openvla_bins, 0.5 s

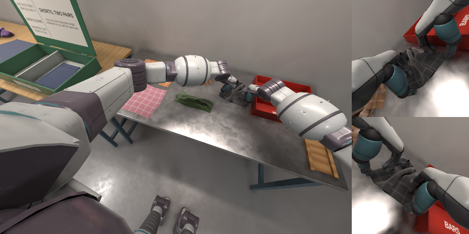R 460 -105 826, 1 53 85, 35 -80 49, 39, tips 21 28 153, 30 88 154, 6 87 154. L 339 -171 868, 1 53 84, -77 55 -34, 38, tips 22 -29 153, 30 -87 154, 6 -87 154. Base. Head 24 57. Camera 670, 0 -54 -84

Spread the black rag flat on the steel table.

128 133 137 128 128 128 84 128 128 128 128 128 128 128 128 128 128 134 137 127 129 128 83 128 128 128 128 128 128 128 128 128 128 128 128 128 128
